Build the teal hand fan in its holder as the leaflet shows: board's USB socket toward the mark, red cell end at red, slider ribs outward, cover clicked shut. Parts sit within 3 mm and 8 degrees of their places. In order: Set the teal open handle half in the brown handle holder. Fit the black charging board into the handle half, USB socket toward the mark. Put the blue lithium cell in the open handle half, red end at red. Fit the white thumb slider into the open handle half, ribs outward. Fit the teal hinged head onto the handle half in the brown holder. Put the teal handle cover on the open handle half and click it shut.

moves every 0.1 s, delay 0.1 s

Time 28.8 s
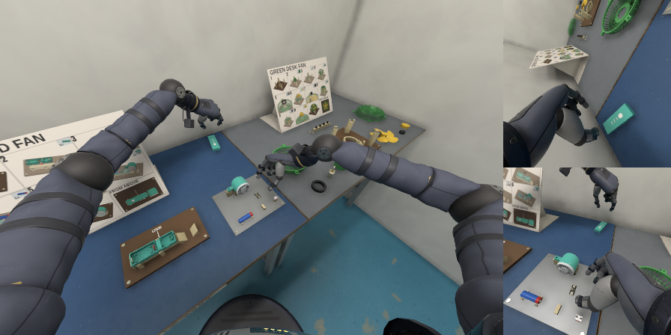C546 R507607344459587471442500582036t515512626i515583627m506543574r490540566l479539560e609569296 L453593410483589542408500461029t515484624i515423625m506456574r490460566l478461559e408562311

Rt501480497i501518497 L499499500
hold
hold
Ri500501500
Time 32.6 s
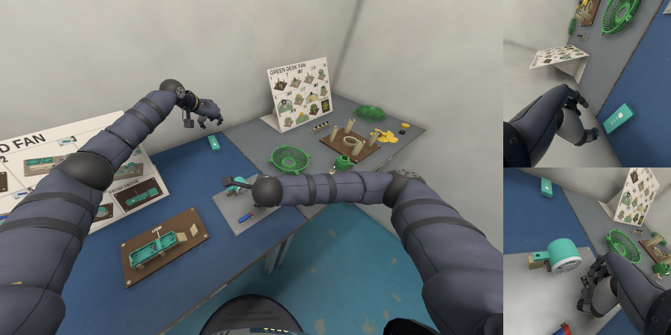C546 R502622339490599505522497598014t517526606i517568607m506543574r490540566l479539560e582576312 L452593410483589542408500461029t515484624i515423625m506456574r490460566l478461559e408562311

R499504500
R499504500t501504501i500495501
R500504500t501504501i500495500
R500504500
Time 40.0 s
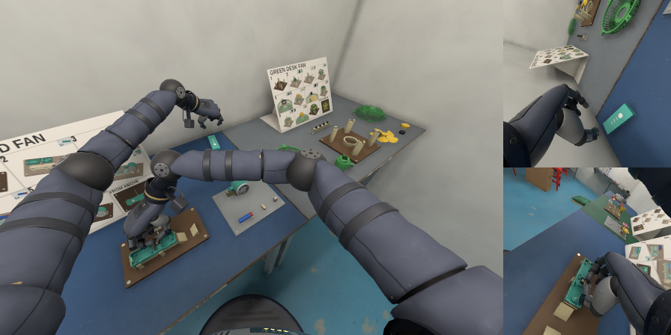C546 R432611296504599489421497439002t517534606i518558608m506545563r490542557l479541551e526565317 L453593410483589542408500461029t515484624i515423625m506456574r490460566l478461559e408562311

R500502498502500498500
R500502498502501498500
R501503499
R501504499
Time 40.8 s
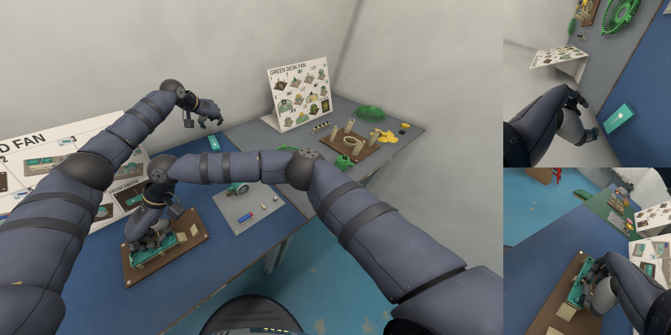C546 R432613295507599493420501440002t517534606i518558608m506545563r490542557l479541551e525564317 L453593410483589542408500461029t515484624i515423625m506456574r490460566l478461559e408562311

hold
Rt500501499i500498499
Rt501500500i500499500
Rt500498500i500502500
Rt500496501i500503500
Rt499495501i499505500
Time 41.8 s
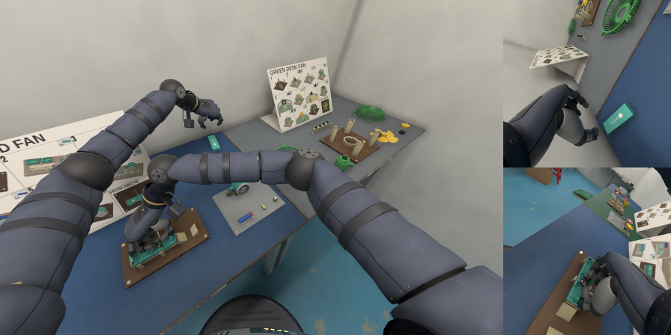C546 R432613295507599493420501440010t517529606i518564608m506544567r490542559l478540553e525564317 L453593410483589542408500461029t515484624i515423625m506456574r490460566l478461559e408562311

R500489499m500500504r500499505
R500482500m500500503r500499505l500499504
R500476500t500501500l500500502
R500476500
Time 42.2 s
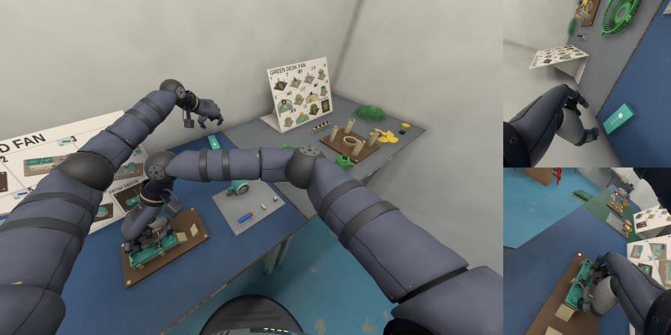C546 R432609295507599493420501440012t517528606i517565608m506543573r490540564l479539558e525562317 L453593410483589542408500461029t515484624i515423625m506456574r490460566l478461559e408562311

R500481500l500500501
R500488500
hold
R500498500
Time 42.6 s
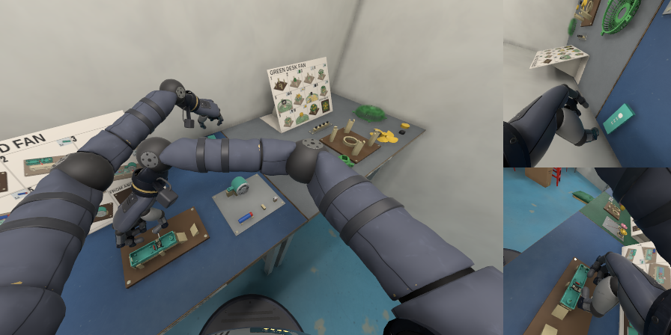C545 R432601295507599493420501440011t517528606i517565608m506543574r490540566l478539559e525558318 L453593410483589542408500461029t515484624i515423625m506456574r490460566l478461559e408562311

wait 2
Rt500499501i499501502
Rt501493509i498509511
Rt501479517i497524517
Rt501470516i499533513
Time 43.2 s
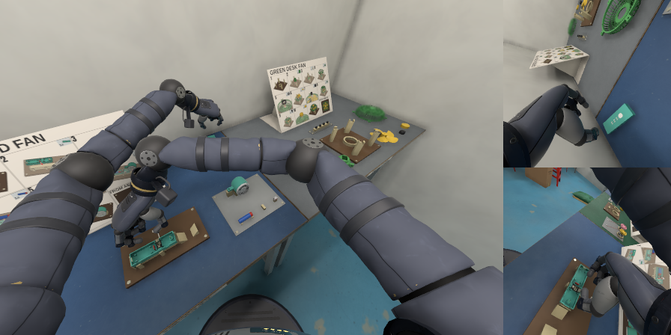C546 R432601295507599493420501440017t518525612i516571616m506543574r490540566l478539560e525558317 L453593410483589542408500461029t515484624i515423625m506456574r490460566l478461559e408562311

Rt499470508i500527505
Rt498479501
Rt497490499i500507499
Rt498495499
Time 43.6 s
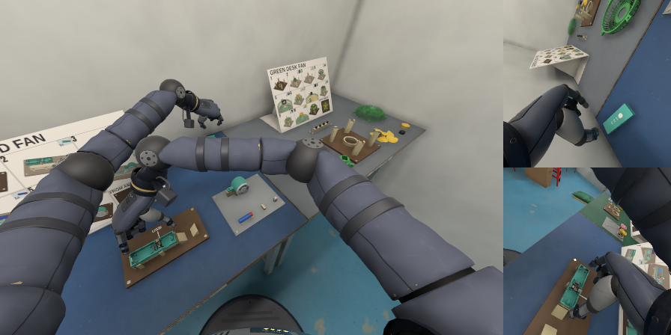C546 R432601295507599493420501440067t517491624i515603625m506543574r490540566l478539560e525558318 L453593410483589542408500461029t515484624i515423625m506456574r490460566l478461559e408562311

Rt499498499
hold
hold
hold
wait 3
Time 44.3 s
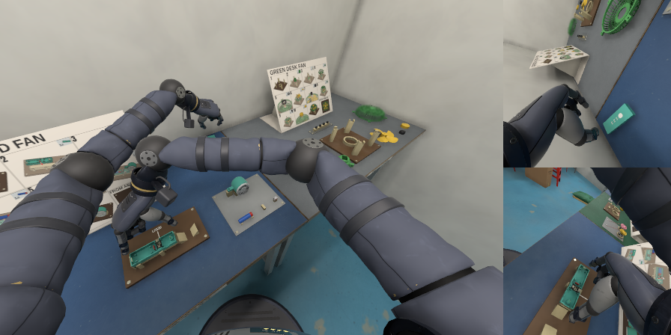C546 R432601295507599493420501440071t515488623i515604624m506543574r490540566l478539560e525558318 L453593410483589542408500461029t515484624i515423625m506456574r490460566l478461559e408562311

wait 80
R506500502499504499500t500508502i500497501 L500498489
R512500505498508499500t500518502i500488501e517494506 L499497477
R518500507497513499500e526494508 L498497464
R522500509496516498500t500512500i500489500e531496508 L498496455
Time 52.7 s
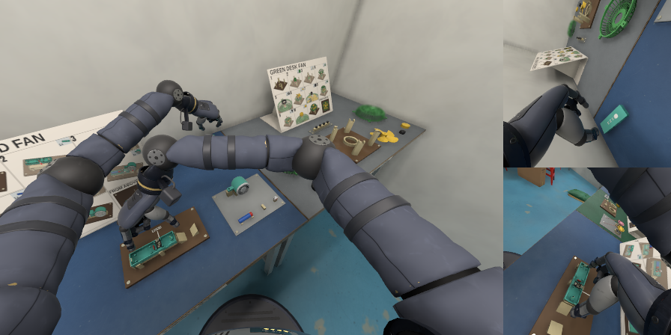C546 R435600296507599490416501446055t515499625i515596626m506543574r490540566l478539560e528556319 L452592404483589542408501461029t515484624i515423625m506456574r490460566l478461559e404562309

R525500511496518498500t500510500i500490500e535498507 L497495449499500500500
R525500511496518498500t499512500i500488500 L495496448
R526500511495518499500t500512500i500489500 L491496449
R526501511495519499500t500510500i500489500 L486497450
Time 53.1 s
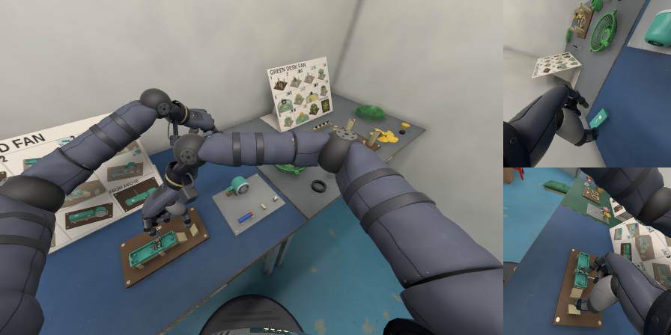C546 R446601300506598483405501470034t515513625i515582626m506543574r490540566l478539560e542555322 L451590383482589543408500461029t515484624i515423625m506456574r490460566l478461559e388565298

R526502511495519499500t500509500i500488500 L482498451
R525502510495518500500t500508500i500489500 L480499451
R525502510495518500500t500503500i500494500 L477500452e469493459
R526503510495518500500t500504500i500496500 L475500454e471488457
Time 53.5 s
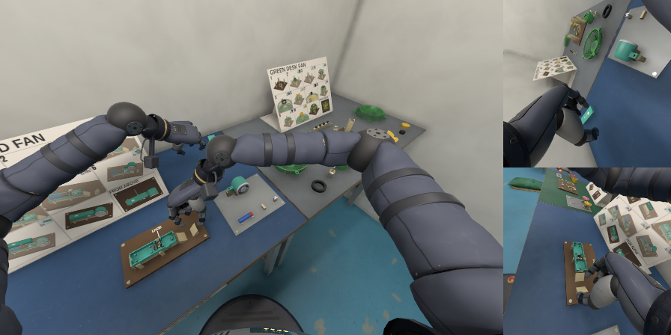C546 R456601305500597474400500497017t515524625i515569626m507543574r490540566l478539560e558555322 L443589362482589543408500461029t515484624i515423625m506456574r490460566l478461559e374565284

R527503511496518500500t500504499i500494499l501500499 L472500456
R527504511496518501500t500503500i500498500l501500500e535497492 L469501458
R526503511495518501500e533495491 L466502461
R526504510495518501500i500502500e534499489 L463502464
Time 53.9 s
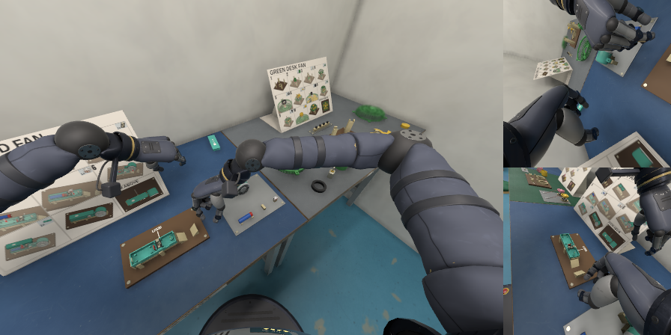C546 R467603309492595469403499524011t515528624i515565625m507543574r490540566l479539559e573554319 L431590343482589542408500461029t515484624i515423625m506456574r490460566l478461559e362560263

R526504510496518501500e534502487 L462503467
R526505510496518502500e532502486 L464502471e493475446
R527506510496518502500 L472503477
R527506510496519502500 L481502484
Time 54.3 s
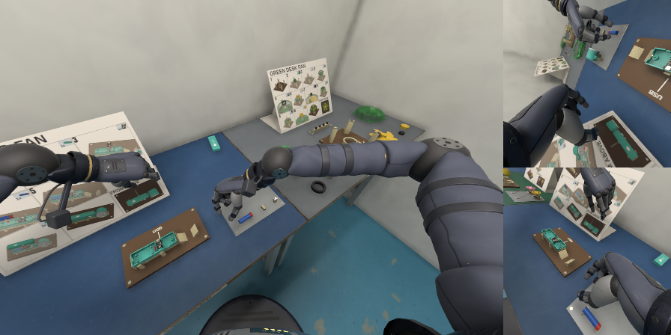C545 R478605314480592466413499549012t515527625i515566625m507543574r490540566l479539559e587554314 L415591330483589542408500461029t515484624i515423625m506456574r490460566l478461559e356550239

R526505510496519503500 L489500492
R526507509496518503500
R526507509496517503500
R524506509497516503500
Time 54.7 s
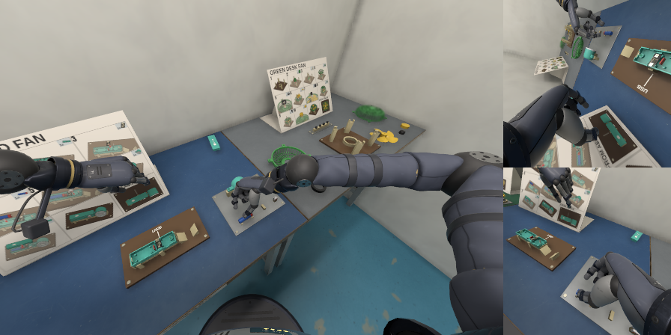C545 R489607318468589468429500571012t515527625i515566625m507543574r490540566l479539559e600557306 L412591326483589542408500461029t515484624i515423625m506456574r490460566l478461559e356546231

R519505507498513502500
R513503505498510502500
R507502503
hold
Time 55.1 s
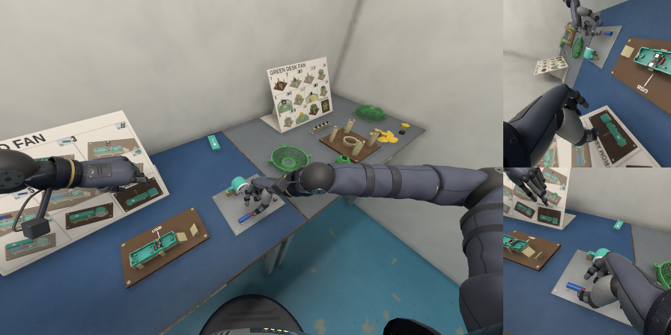C545 R496609321459587472443500582012t515527625i515566625m507543574r490540566l479539559e608560299 L412591327483589542408500461029t515484624i515423625m506456574r490460566l478461559e356547231

hold
hold
R497506498
R494512496
R492515495500501500500e492509505
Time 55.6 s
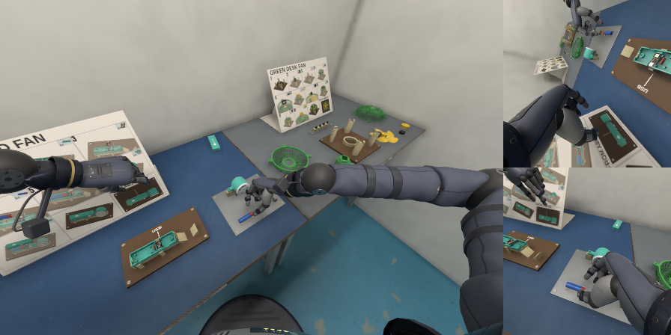C545 R495610320459587472443500582012t515527625i515566625m507543574r490540566l479539559e608561299 L412591327483589542408500461029t515484624i515423625m506456574r490460566l478461559e356547231

R492515496
R493513496500500500500
R495511496
R497506497
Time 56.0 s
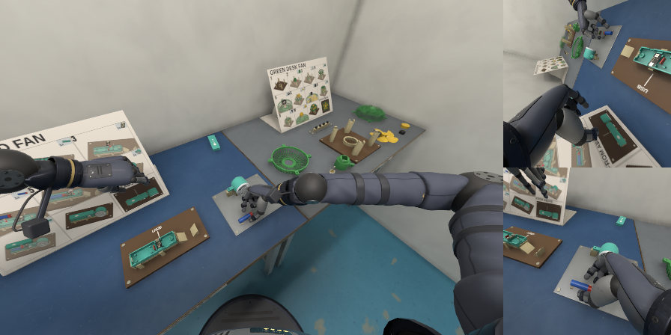C545 R492616319459587472444500583012t515527625i515566625m507543574r490540566l479539559e606565300 L412591327483589542408500461029t515484624i515423625m506456574r490460566l478461559e357547231

R499502499
hold
Rt500506499i500496500
hold
Rt500506500i500496500
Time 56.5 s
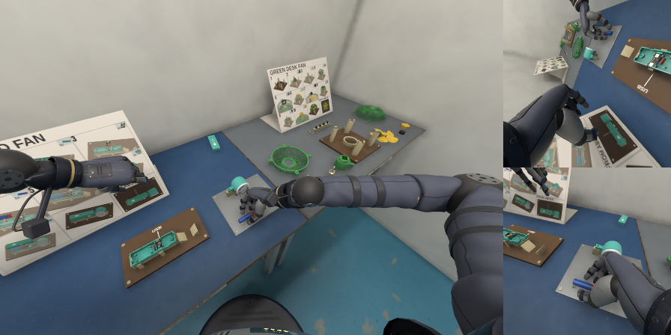C545 R491617318459587472444500583011t515528625i515566625m507543574r490540566l479539559e605567300 L412591327483589542408500461029t515484624i515423625m506456574r490460566l478461559e356547231

Rt499504500i500495500
Rt499503500i500495500
Ri500495500
Ri500498499
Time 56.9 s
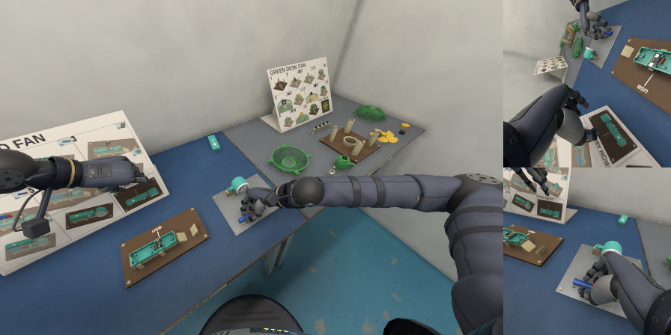C545 R491618318459587472444500583003t515534625i515560626m507543574r490540566l479539559e605567301 L412591327483589542408500461029t515484624i515423625m506456574r490460566l478461559e356547232

Rt500506498i501495498m500500499r500501499l500500499
Rt500508498i501494498m500500497r500500497l500500497
Ri501493498
Rt500505499i501495499m500500497r500500497
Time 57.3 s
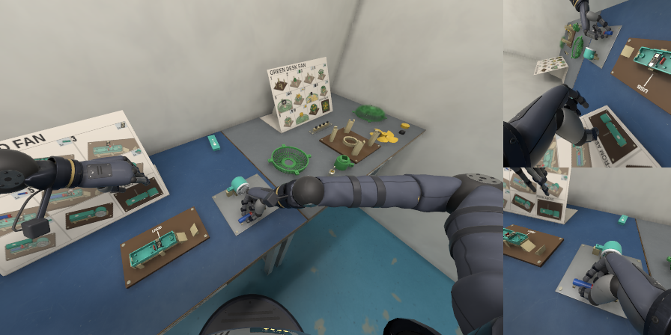C545 R491618318459587472444500583002t516535624i516559625m507543573r490540565l479539558e605567300 L412591327483589542408500461029t515484624i515423625m506456574r490460566l478461559e356547231

Rt500504499i501496499m500500497r500500497l500501498
Rm500500497r500501498
R500499500i500496499
R500490500
R499480500
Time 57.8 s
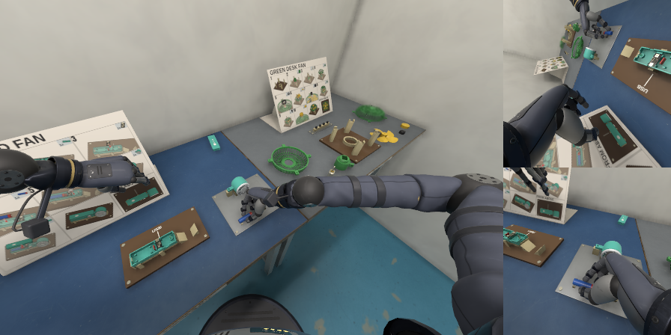C545 R491617318459587472444500583002t516535625i516559626m507544568r490541561l479540555e605566300 L412591327483589542408500461029t515484624i515423625m506456574r490460566l478461559e356547231

R496472499
R491471495
R477477489
R463484484e464497526
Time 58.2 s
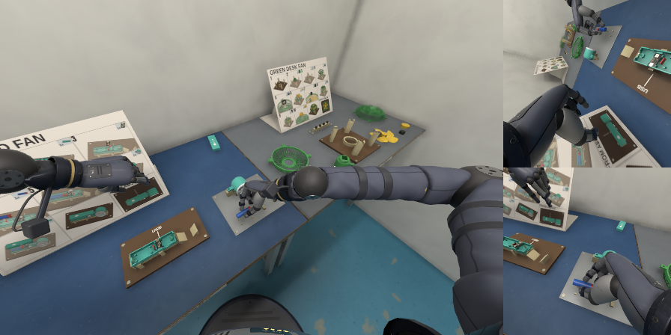C545 R490607317459587472444500583002t515535624i516559626m507544568r490541561l479540555e604562302 L412591327483589542408500461029t515484624i515423625m506456574r490460566l478461559e356547231

R454491481
R452495480
R452497479
R452498478
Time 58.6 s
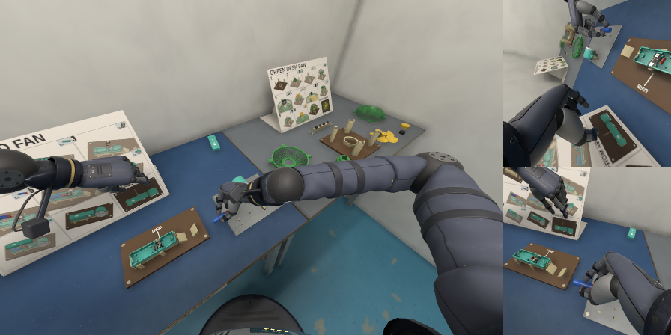C546 R472603310459587472443500583002t515535624i516559626m507544568r490541561l479540555e587563313 L412591327482589542408500461029t515484624i515423625m506456574r490460566l478461559e357547231

R452499478e442506515
R452500479e443503511
R452502479
R453505479
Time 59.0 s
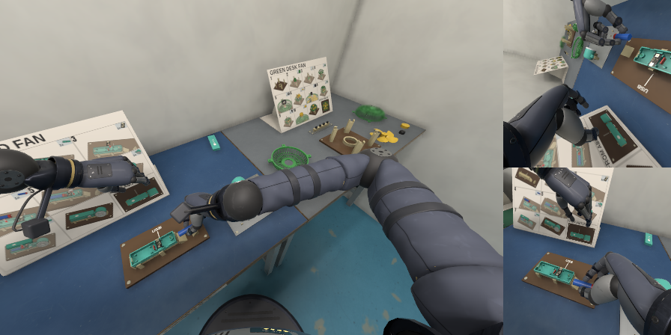C546 R452602301459587472444500583002t515535624i516559626m507544568r490541561l479540555e562566320 L412591327482589542408500461029t515484624i515423625m506456574r490460566l478461559e357547231

R455506480
R458507481e452506494
R467506485t501506498i501494498r499501499l500500499
R477504489t501507498i501493498m500501499
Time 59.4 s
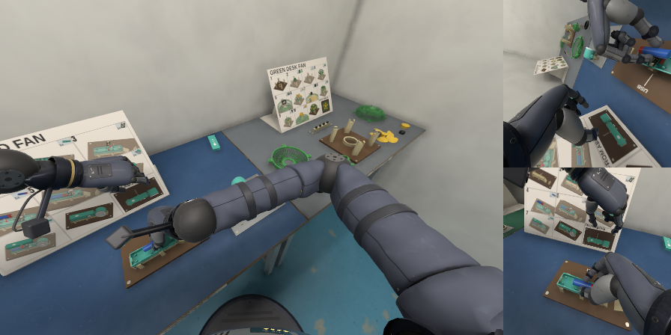C546 R432605292459587472443500582002t515535624i516559626m507544568r490541561l479540555e540570319 L412591327482589542408500461029t515484624i515423625m506456574r490460566l478461559e357547231

R489502495t501506498i501494498m500501498r500501498l500501499 L501500500
Rt501505499i501496499m500500499r500500499
hold
Rm500499501r500500501l501500501
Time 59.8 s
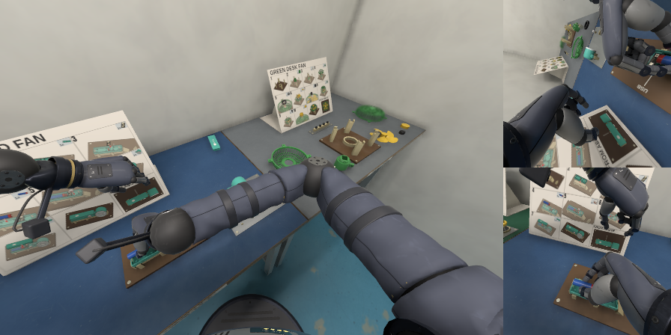C545 R426606289459587472444500583002t516535624i516559626m507544567r490542559l478541554e533571317 L412591327483589542408500461029t515484624i515423625m506456574r490460566l478461559e357547231

hold
R501501499500501501500
R501503499501502502500e501512497
R502504499502503502500e501518495
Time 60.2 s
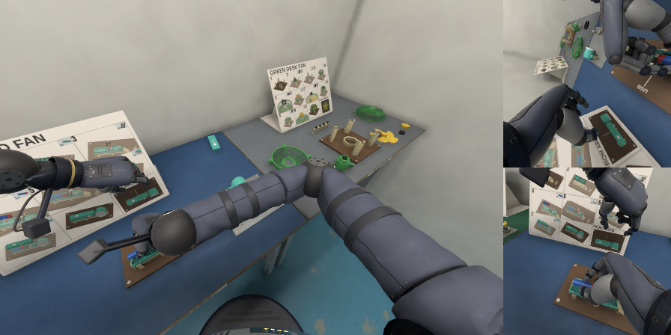C545 R426606289458586472444499583001t516535625i516559626m507543568r490542561l479541555e533571317 L412591327483589542408500461029t515484624i515423625m506456574r490460566l478461559e357547231

R502504499e500517494
R501505499501502501500
R501506499
hold
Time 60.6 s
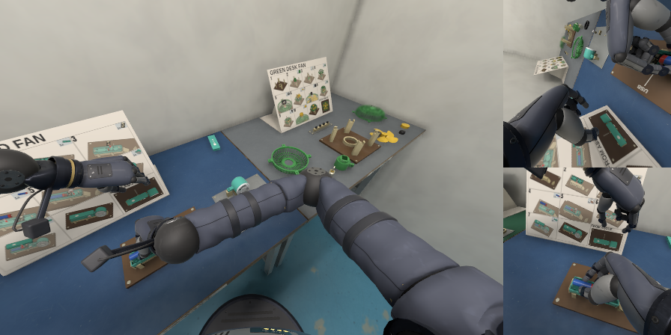C545 R426608289455586476447497585001t516535625i516559626m507543568r490542561l479541555e533578315 L412591327483589542408500461029t515484624i515423625m506456574r490460566l478461559e357547232

hold
hold
Rt500503499i500496499
Rt500501500i500499500
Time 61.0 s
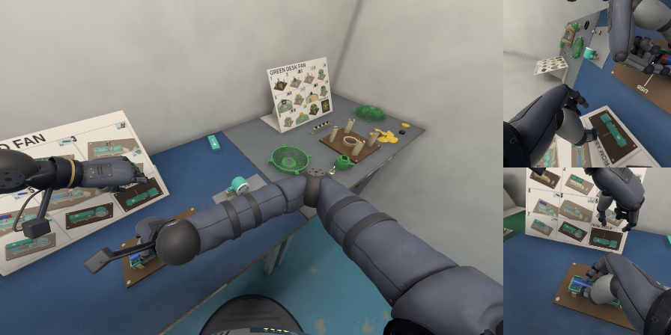C545 R427609289455586476447497585001t517535625i516559626m507543568r490542561l479541555e534578315 L412591327483589542408500461029t515484624i515423625m506456574r490460566l478461559e356547232

Rt500499500i500501500
Rt500498500i500502500
Rt500496500i500503500
hold
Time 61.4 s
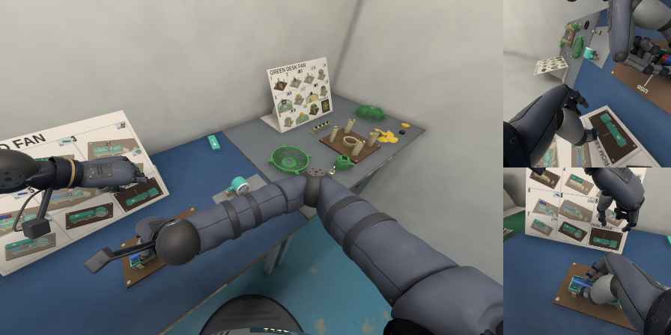C545 R427609289455586476447497585003t517534624i516561626m507543568r490542561l479541555e534578315 L412591327483589542408500461029t515484624i515423625m506456574r490460566l478461559e356547232

hold
Rt499498500m500500501r500500501
R500500500500500501500m500500502l500499501
R499498500
R499496500l500500501
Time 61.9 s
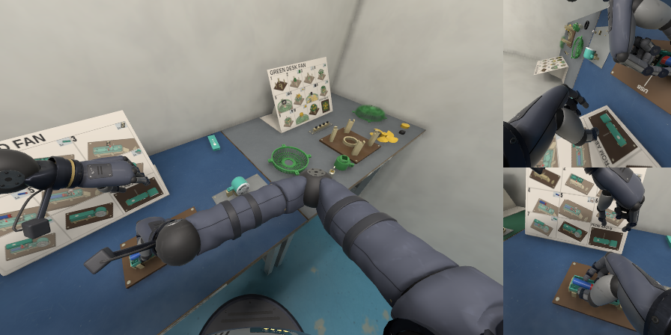C545 R427609289455586476447496585007t517531624i516562626m507543569r490542561l479540555e534578315 L412591327483589542408500461029t515484624i515423625m506456574r490460566l478461559e357547231

R500494500500501500500m500500501r500499501l500500501
R500494500t499504500i500494500m499500505r500499505l500499504
R500495500t498505500i500493500
Rt499505500i500493499
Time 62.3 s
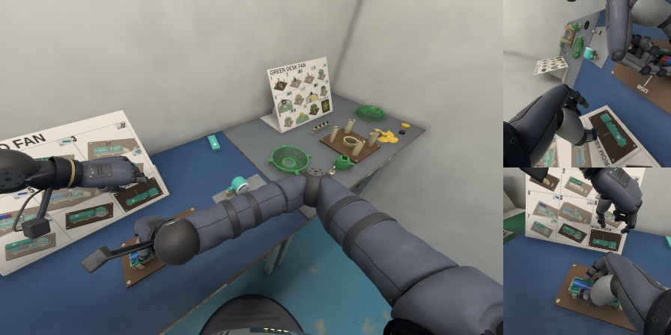C545 R426607289455586476448496585006t516531624i516562626m507543571r490541563l478540557e533578315 L412591327483589542408500461029t515484624i515423625m506456574r490460566l478461559e357547231

Rt500505500i501492499
R500501500t500504500
R500503500t500504500
R500505500t500505500
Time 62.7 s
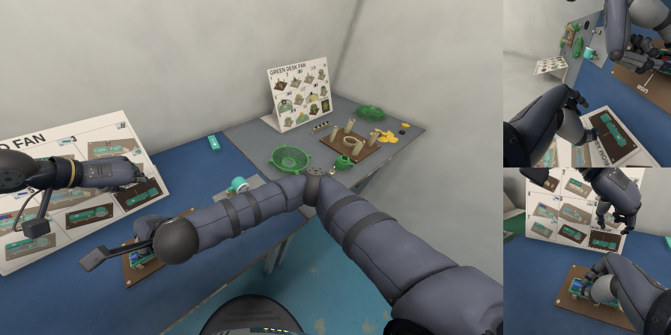C545 R426607289455586476448496585000t515538624i517553626m506543574r490541566l478539560e533578315 L412591327483589542408500461029t515484624i515423625m506456574r490460566l478461559e357547231

R501505500t500504500
R501506500t500505498i501494498m500500499r500500499l501500499
R500507500t500507497i501492497m501500497r500500497l501500497
R500508500t500507497i501491497e501510496
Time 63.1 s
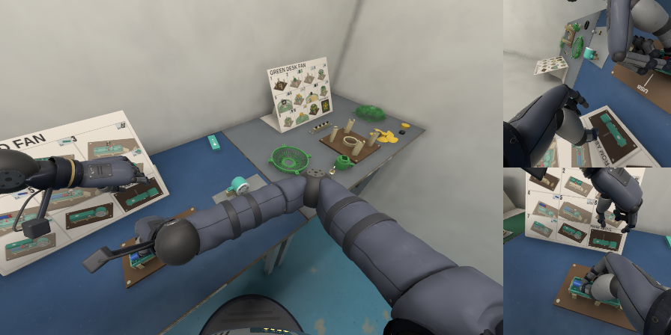C545 R426608289454586476448496585000t516540625i517553626m506543574r490541566l479539560e533579315 L412591327483589542408500461029t515484624i515423625m506456574r490460566l478461559e356547232

R501508499m500500497r500500497e502514495
R501508499m500500497r500500497l501500497e501514494
Rm500500497e501509496
Rm500500497r500500497
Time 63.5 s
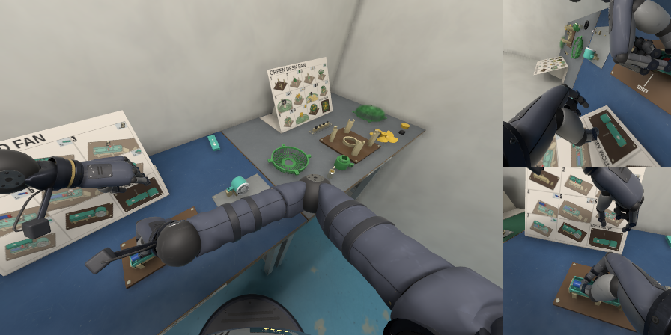C545 R426609289454585476448496585000t516541624i516552626m506544571r490540563l479539556e534583313 L412591327483589542408500461029t515484624i515423625m506456574r490460566l478461559e356547232

Rm500500497r500500497l500501498
R501506500500500499500
Rm500500497r499501498
R501502499
R501491499m500501498l500501499
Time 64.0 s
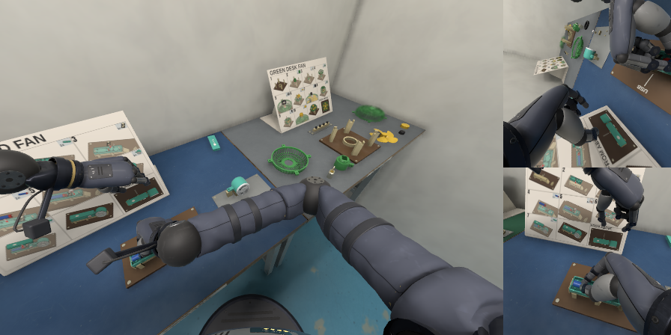C545 R426610289454585476448495585000t516540624i517552626m506544566r490541559l479540553e534584313 L412591327483589542408500461029t515484624i515423625m506456574r490460566l478461559e356547232

R506481502t500506498
R518477509t500500499i500499499m500500503r500500502l500500501e516485510
R533482517500499500500t500493500i499508500m500500506r500500504l501499505e535480514
R543491523t500490500i498513500m500500506r500499504l501498506e548484511
